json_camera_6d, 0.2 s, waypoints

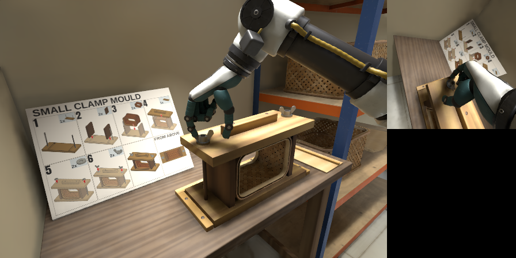R 34 6 435, 7 93 35, -95 -4 29, 36, tips 15 11 124, 16 79 125, 7 44 74, -10 41 66, -22 39 59. Base. Camera 379, -6 -93 -36
{"arm": {"position": [0.034, 0.006, 0.435], "rotation": [-0.290, 0.353, -0.889, -0.955, -0.042, 0.295], "gripper": 0.036, "thumb": [0.015, 0.011, 0.124], "index": [0.016, 0.079, 0.125], "middle": [0.007, 0.044, 0.074], "ring": [-0.010, 0.041, 0.066], "little": [-0.022, 0.039, 0.059]}, "base": [0.000, 0.000, 0.000]}

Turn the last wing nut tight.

{"arm": {"position": [0.032, -0.005, 0.434], "rotation": [-0.197, 0.363, -0.911, -0.978, -0.008, 0.208], "gripper": 0.038, "thumb": [0.015, 0.011, 0.124], "index": [0.015, 0.085, 0.125], "middle": [0.007, 0.044, 0.074], "ring": [-0.010, 0.041, 0.066], "little": [-0.021, 0.039, 0.059]}, "base": [0.000, 0.000, 0.000]}
